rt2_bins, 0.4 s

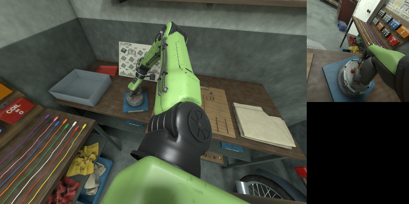R 394 -471 100, -1 4 -100, 43 90 3, 9, tips 18 30 107, 18 65 108, 7 44 74, -10 40 66. Base. Head -66 52. Camera 81 -69 658, 25 -56 -79, -91 -41 0

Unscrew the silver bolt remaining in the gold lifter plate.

0 127 128 123 123 128 128 230 128 128 128 128 128 128 128 128 128 128 128 128 128 128 128 128 128
